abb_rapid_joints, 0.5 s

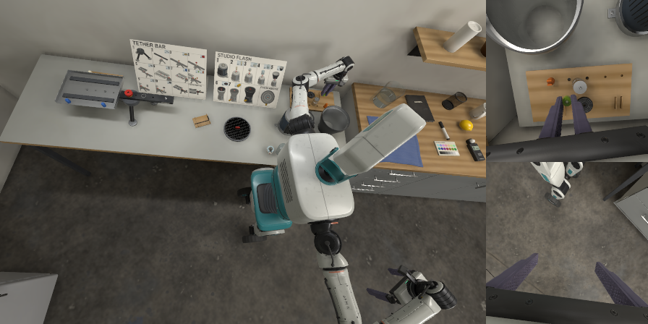R joints 121 90 -101 117 -81 107 -87, 329 -431 254, 0 0 -100, 90 43 0, 128. L joints 39 69 -21 63 65 -98 66, 418 641 111, 0 1 -100, -100 9 0, 18. Torso joints 388. Base. Camera -362 -197 1218, 16 33 -93, 99 -12 12
T_ROB_R: MoveAbsJ [120.9,90.0,-101.2,117.4,-80.7,107.3,-86.5], vmax, fine, tool0;
T_ROB_R: g_MoveTo 128.0;
T_ROB_L: MoveAbsJ [38.5,68.5,-20.9,62.8,65.4,-98.5,66.4], vmax, fine, tool0;
T_ROB_L: g_MoveTo 18.4;
Set_torso [388.5];
Set_base [0.0,0.0,0.0];

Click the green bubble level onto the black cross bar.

T_ROB_R: MoveAbsJ [120.9,89.9,-101.2,117.4,-80.6,107.4,-86.5], vmax, fine, tool0;
T_ROB_L: MoveAbsJ [18.8,94.3,-19.1,81.2,93.8,-90.5,43.4], vmax, fine, tool0;
T_ROB_L: g_MoveTo 0.4;
